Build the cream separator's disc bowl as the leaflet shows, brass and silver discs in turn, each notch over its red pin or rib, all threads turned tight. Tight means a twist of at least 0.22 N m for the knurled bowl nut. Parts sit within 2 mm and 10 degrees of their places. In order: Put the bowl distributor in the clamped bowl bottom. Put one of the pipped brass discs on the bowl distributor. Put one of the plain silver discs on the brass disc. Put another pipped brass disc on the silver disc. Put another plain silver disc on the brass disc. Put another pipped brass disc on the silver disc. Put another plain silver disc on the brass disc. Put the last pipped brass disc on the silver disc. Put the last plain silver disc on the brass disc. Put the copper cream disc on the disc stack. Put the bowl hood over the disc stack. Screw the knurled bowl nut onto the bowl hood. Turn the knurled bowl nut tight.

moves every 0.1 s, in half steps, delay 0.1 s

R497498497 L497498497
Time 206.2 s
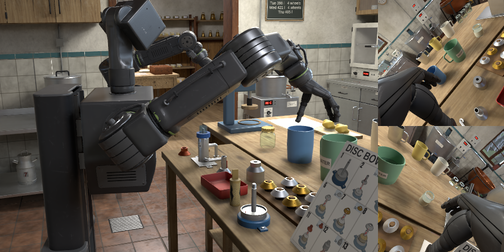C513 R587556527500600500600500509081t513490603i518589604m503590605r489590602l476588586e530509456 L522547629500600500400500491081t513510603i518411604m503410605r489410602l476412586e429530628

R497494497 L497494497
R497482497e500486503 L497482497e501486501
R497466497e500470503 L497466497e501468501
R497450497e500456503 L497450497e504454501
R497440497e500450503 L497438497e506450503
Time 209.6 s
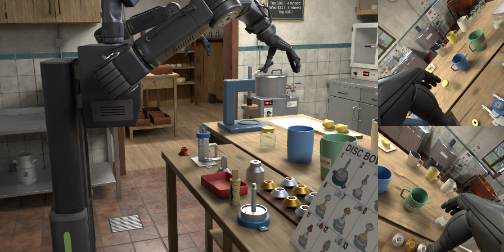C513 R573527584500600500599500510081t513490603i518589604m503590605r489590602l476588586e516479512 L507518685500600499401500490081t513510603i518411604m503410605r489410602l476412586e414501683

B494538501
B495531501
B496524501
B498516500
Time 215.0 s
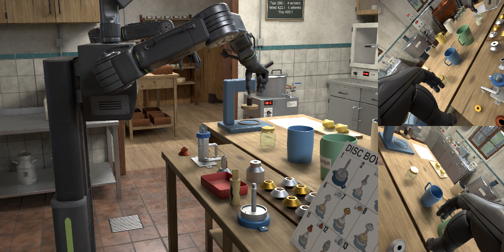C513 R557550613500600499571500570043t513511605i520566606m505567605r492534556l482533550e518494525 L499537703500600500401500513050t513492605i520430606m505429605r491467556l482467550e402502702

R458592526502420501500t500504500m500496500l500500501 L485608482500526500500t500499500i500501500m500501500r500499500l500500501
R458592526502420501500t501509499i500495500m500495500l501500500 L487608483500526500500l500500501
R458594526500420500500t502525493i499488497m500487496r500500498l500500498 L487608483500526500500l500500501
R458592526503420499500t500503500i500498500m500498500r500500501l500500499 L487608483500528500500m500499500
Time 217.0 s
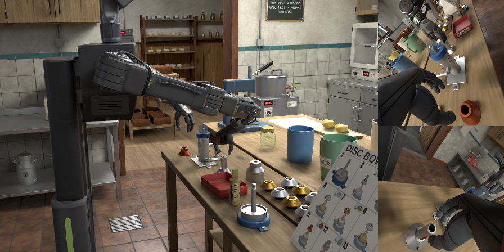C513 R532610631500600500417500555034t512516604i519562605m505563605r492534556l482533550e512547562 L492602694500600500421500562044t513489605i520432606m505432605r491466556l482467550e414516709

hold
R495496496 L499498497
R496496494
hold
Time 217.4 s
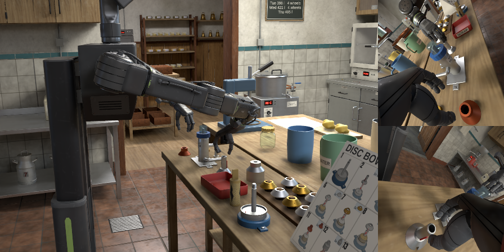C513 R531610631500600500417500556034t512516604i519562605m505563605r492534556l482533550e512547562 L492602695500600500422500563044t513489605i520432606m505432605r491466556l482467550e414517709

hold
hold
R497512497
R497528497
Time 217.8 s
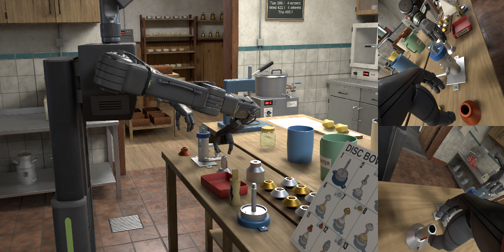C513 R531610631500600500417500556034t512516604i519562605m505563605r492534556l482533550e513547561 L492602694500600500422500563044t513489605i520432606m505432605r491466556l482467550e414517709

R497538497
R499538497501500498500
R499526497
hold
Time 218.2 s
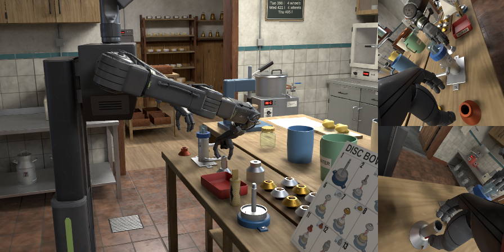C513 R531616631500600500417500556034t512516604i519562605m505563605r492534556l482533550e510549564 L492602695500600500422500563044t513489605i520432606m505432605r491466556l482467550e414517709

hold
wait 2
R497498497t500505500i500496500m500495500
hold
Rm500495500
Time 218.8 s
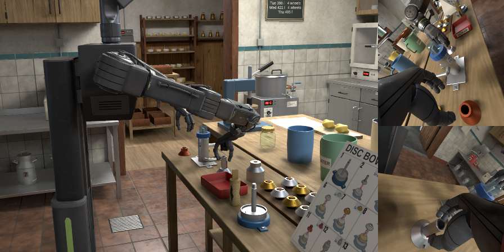C513 R532617631500600500417500555032t512517604i519562605m505562605r492534556l482533550e509550565 L492602694500600500422500563044t513489605i520432606m505432605r491466556l482467550e414517709

Rt500504500i500496500m500495500
Rt500503500m500495500
Rt500503500i500496500m500495500
Rt500504500i500496500m500495500
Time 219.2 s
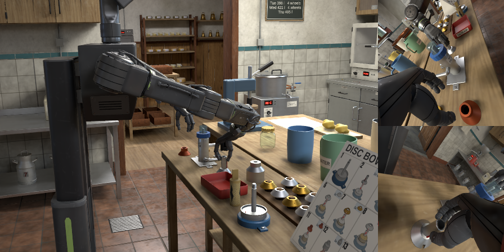C513 R532617631500600500417500556021t513522604i519556605m505555605r492534556l482533550e509550565 L492602695500600500422500563044t513489605i520432606m505432605r491466556l482467550e414517709

Rm500495500
Rt500499500i500496500m500500499
Ri500498500m500500499
Rt501509498i500498499m500495498r500500499l500500499
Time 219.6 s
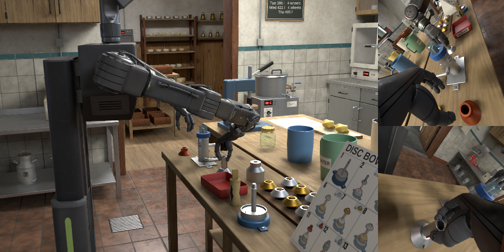C513 R532617631500600500417500556017t513523605i520553605m505552606r492534556l482533550e509550565 L492602695500600500422500563044t513489605i520432606m505432605r491466556l482467550e414517709

Rt502518495i499495498m500491497r500500497l501500498
Rt501514496i500497499m500493498
Rt501514496i499495498m499493497l501500498
R497492497t501514496i499493498m499493497r500500498l501500498
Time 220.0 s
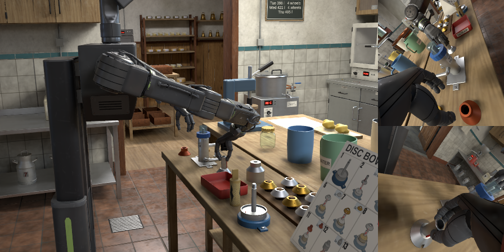C513 R532617631500600500417500556014t513525604i520553605m506551605r492534553l482533549e509550565 L492602695500600500422500563044t513489605i520432606m505432605r491466556l482467550e414517709

R497482497m499492497r500500498
R498468493500508500500t501514495r500500498l500500498e523480470
R500452487500526500500t501515495m500493497r500500498l500500498
R503442467500544500500i499492498r500500498
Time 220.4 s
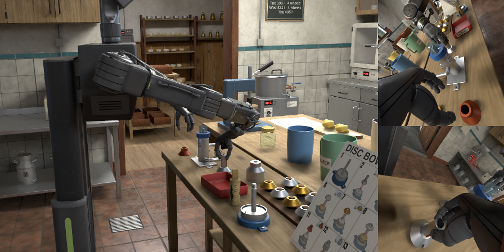C513 R532615631500600500417500556013t513526604i520553605m504550605r492534551l483533546e511549563 L492602695500600500422500563044t513489605i520432606m505432605r491466556l482467550e414517709

R503440440500562500500t501517494i499491497m500492496r500500498l500500498
R505444415502570501500t501518493i498489496m500491495r500501498
R507448399502576501500t501519493l500501499e531452331
R509452393501578503500m500491496l500501499e516446341
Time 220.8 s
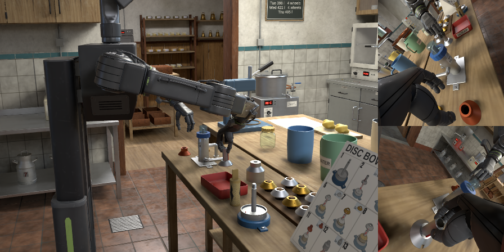C513 R533606623502600499438502579013t513526604i520553605m504550605r492534549l482533544e520544541 L492602694500600500422500563044t513489605i520432606m505432605r491466556l482467550e414517709

R509454391501578503500r499501499e503436353
R509456391501576503500e491432364
R509456391501576503500
R507456391501576503500
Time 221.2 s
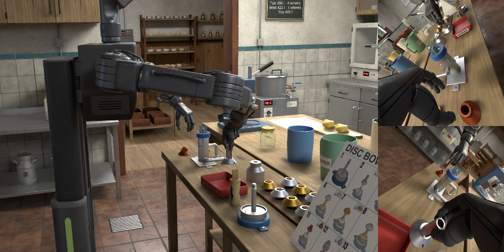C513 R535598606501600499479501598012t513526604i520553605m504549605r491535548l482534543e521533515 L492602694500600500422500563044t513489605i520432606m505432605r491466556l482467550e414516709

R507456391501576503500
R509456391502578501500r500501499l500501499
R509456391502578501500
R511458392502578501500
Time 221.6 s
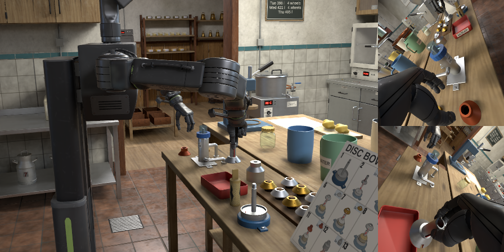C513 R536591587501600500523500597012t513526604i520553605m504549605r491535548l482534543e515524496 L492602694500600500422500563044t513489605i520432606m505432605r491466556l482467550e414517709

R511458392500578500500
R514466391499578502500
R513474386499578502500
R514484384499578502500e439500437
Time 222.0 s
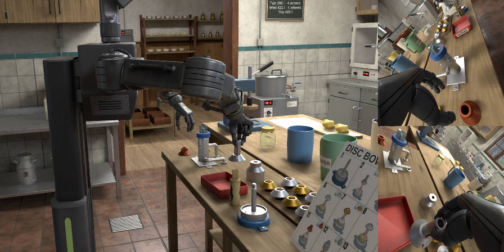C513 R538584569501600501563499578012t513526604i520553605m504549605r491536547l482535542e505522480 L492602694500600500422500563044t513489605i520432606m505432605r491466556l482467550e414517709

R514492382498578499500e439498444
R514498382498578499500
R514504382497578501500
R512508382499578502500
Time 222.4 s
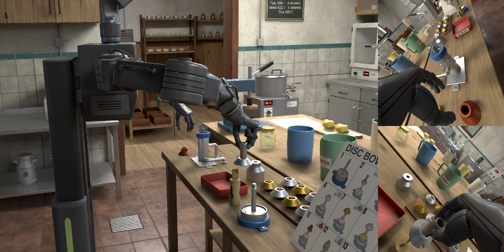C513 R541582550501600501590499543012t513526604i520553605m504549605r491536547l482535542e494523470 L492602694500600500422500563044t513489605i520432606m505432605r491466556l482467550e414517709

R512510382499578502500
R511512392498574499500
R509514410497564501500t500518493
R507514437497546501500
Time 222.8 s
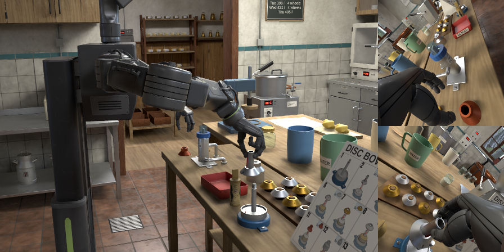C513 R543584531500600501600500500012t513526604i520553605m504549605r491536547l482535542e485524464 L492602694500600500422500563044t513489605i520432606m505432605r491466556l482467550e414517709

R504510463497528501500
hold
hold
hold
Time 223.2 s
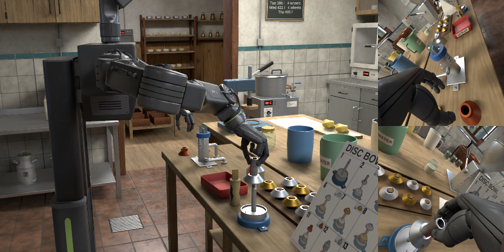C513 R544586523500600501598500479012t511526604i520553605m504550605r491536547l482535542e484525463 L492602694500600500422500563044t513489605i520432606m505432605r491466556l482467550e414517709

hold
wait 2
R499500502
hold
Rt503518494
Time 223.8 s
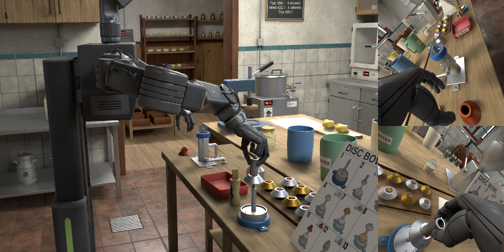C513 R544586523500600500598500479012t511526604i520553605m504550605r491536547l482535542e484525463 L492602694500600500422500563044t513489605i520432606m505432605r491466556l482467550e414517709

hold
hold
R496502499495502496500
R494504498492504493500
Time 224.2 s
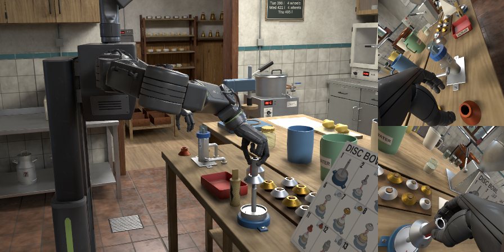C513 R544586524500600500598500479012t512526604i520553605m504549605r491536547l482535542e484525463 L492602694500600500422500563044t513489605i520432606m505432605r491466556l482467550e414517709

R494512498494506494500
R496522499496504494500
R496530499
R499536497e509506505
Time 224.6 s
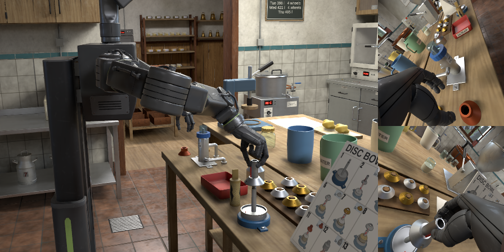C513 R544588523503600496597496476012t512526604i520553605m504549605r491536547l482535542e486526464 L492602694500600500422500563044t513489605i520432606m505432605r491466556l482467550e414517709

R498542499
R498548499
R496558499
R496564499
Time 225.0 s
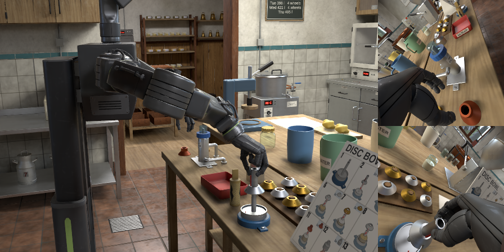C513 R544595523504600496597495476012t512526604i520553605m504549605r491536547l482535542e488528465 L492602694500600500422500563044t513489605i520432606m505432605r491466556l482467550e414517709

R498564499
R499558497
R498538499
R498520499
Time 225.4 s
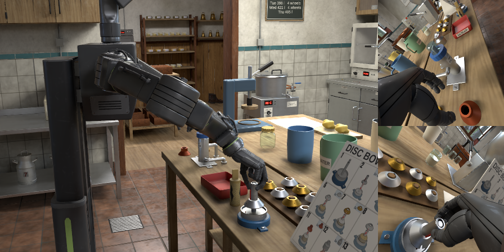C513 R544605523504600496597495476012t512526604i520553605m504549605r491536547l482535542e489532467 L492602694500600500422500563044t513489605i520432606m505432605r491466556l482467550e414517709

hold
R498500499
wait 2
R498500499500498500500
R498502499500494500500
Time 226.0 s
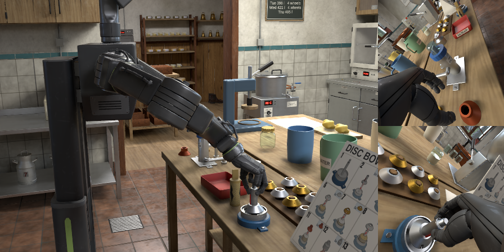C513 R544608523504600496597495476012t512526604i520553605m504549605r491536547l482535542e490533468 L492602694500600500422500563044t513489605i520432606m505432605r491466556l482467550e414517709

R498504499
R498508499
hold
hold
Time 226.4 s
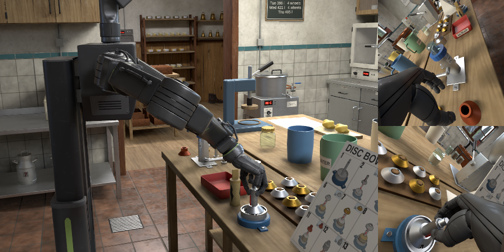C513 R544609523504600496598495479012t512526604i520553605m504549605r491536547l482535542e490534467 L492602694500600500422500563044t513489605i520432606m505432605r491466556l482467550e414517709

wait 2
Rt501509497i499494498m500495498
Rt500499500i500499500m500499500
Ri500501500m500501500
Rt500499500i500502500m500502500
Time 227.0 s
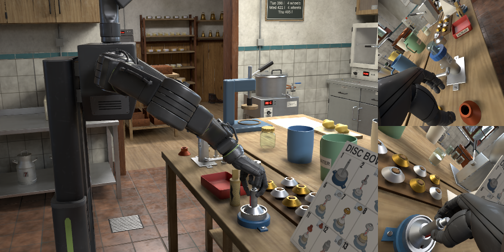C513 R544609523504600496598495479015t512524604i520553605m504550605r491536547l482535542e490534468 L492602694500600500422500563044t513489605i520432606m505432605r491466556l482467550e414517709

Rt500499500i500503500m500502500
Rt500498500i500503500m500503500
Rt500491500i500508500m500512500r500500502l500499503
Rt501487500i500513500m500517499r500499503
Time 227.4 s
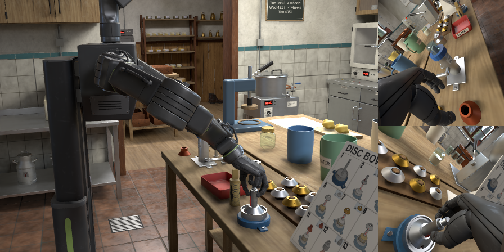C513 R544609523504600496598495479019t512523604i520556605m504553605r491536547l482535542e490534468 L492602694500600500422500563044t513489605i520432606m505432605r491466556l482467550e414517709

Rt501483500i500518500m501519500r500498506l501498505
Rt501483500i500517500m501517500l500499503
Ri500510500r500500503
Rr500500503l500500501
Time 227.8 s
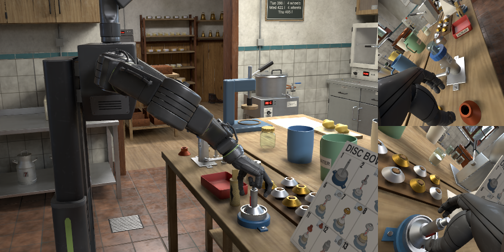C513 R544609524504600496598495479058t513504604i520576605m505575605r491534553l482533547e490534468 L492602694500600500422500563044t513489605i520432606m505432605r491466556l482467550e414517709

Rt500498500i500501500r500500502l501500501
Rl501500501
R499498497r500500501l501500501
Rl500500502
R499484497502496501500
R498458499505486504500e482472484
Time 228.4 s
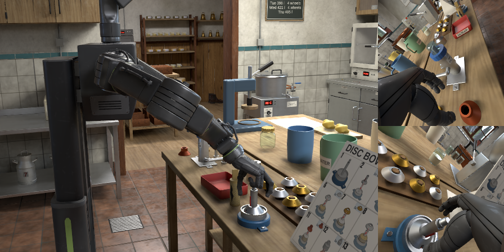C513 R544609523504600496598495479065t513500604i520578605m505578605r492534555l482533549e490534468 L492602694500600500422500563044t513489605i520432606m505432605r491466556l482467550e414517709

R509436503506476506500
R527428513506466506500
R552444526504460506500
R580472539503456503500
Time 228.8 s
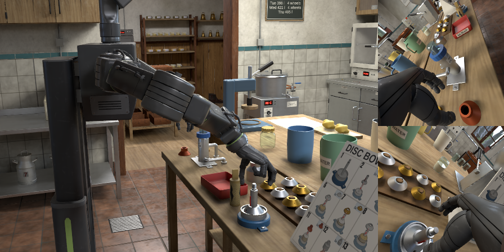C513 R546600525501600499600499493065t513500604i520578605m505578605r492534555l482533550e487529465 L492601694500600500422500563044t513489605i520432606m505432605r491466556l482467550e414517709

R593506548502456501500
R597538550500456500500e570506555
R592562548501456498500e573512565
R587576544501456498500e573522573
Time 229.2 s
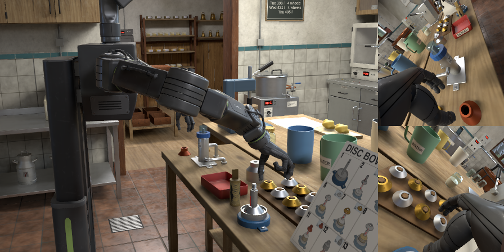C513 R562601532499600500598501519065t513500604i520578605m505578605r492534555l482533550e495528471 L492602694500600500422500563044t513489605i520432606m505432605r491466556l482467550e414517709

R574578538501460498500
R557574530501464498500
R538558519501474498500
hold
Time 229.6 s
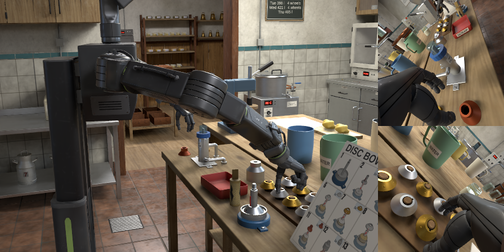C513 R574614539499600500591501541065t513501604i520578605m505578605r492534555l482533550e506531482 L492602694500600500422500563044t513489605i520432606m505432605r491466556l482467550e414517709

hold
R500504500
hold
hold
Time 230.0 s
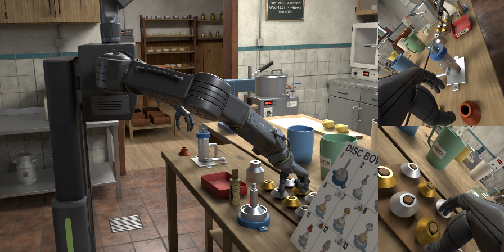C513 R576617539500600500590500544065t513500604i520578605m505578605r492534555l482533550e508533485 L492602694500600500422500563044t513489605i520432606m505432605r491466556l482467550e414517709

R498514499
R498528499
R498538499
R496538499
